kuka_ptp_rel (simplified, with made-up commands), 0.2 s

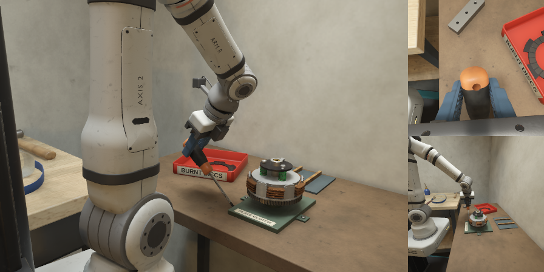R joints -16 -3 133 43 55 -111, 349 214 122, -10 56 -83, 99 17 0, 33. Torso joints 392. Camera -157 -445 384, 61 75 -26, 78 -63 2

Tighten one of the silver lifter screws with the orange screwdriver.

PTP_REL {A1 -0.04, A2 -1.46, A3 -1.60, A4 -5.47, A5 1.44, A6 4.66}
GRIP(0.2)
